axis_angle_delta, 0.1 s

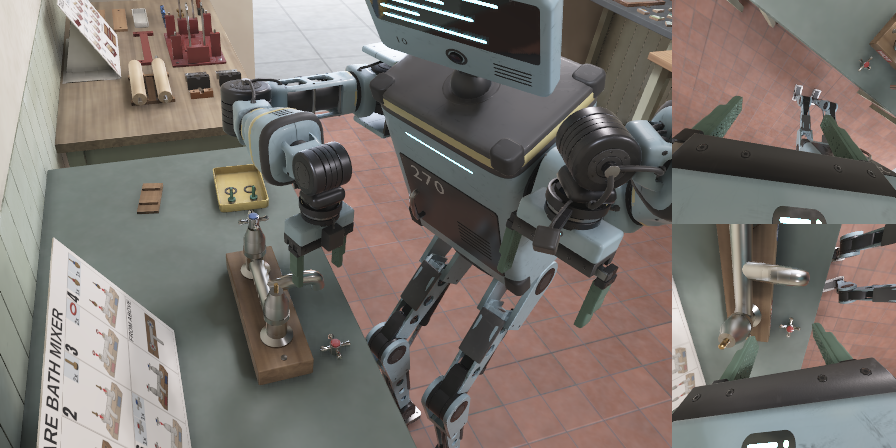R 438 8 168, -1 0 -100, -100 -2 1, 76. L 339 351 342, 0 0 -100, 0 -100 0, 110. Base. Camera 900 587 850, -51 -60 -62, -79 62 5

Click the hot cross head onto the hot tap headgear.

right position: -0.2 2.8 -1.6; rotation: 0.00 0.00 1.00 20.0
left position: 0.0 0.0 0.0
base: 0.0 0.0 0.0
